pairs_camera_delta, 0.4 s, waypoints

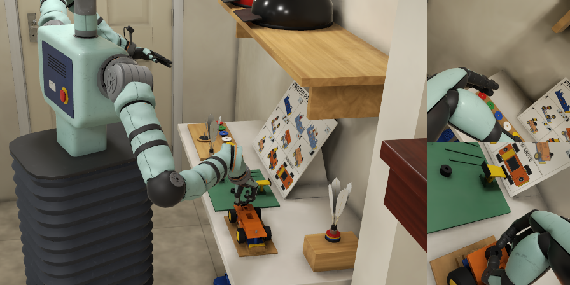R 92 187 1730, -12 92 36, 77 -14 62, 6, tips 14 26 90, 15 52 92, 5 37 53. L -190 -300 2160, 79 48 -37, -44 3 -90, 81, tips 13 10 103, 18 -89 104, 3 -89 105. Base. Camera 1747, 3 -91 -42

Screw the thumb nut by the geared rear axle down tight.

R: position x=-2 y=+1 z=+2 rotation rx=-1.1 ry=+27.3 rz=+12.5 grip=-6 thumb thumb_x=+1 thumb_y=+9 thumb_z=-3 index index_x=+2 index_y=-10 index_z=-5 middle middle_x=+0 middle_y=+0 middle_z=+0 | L: position x=+0 y=+0 z=+1 | base forward=+0 left=+0 turn_left=+0.0
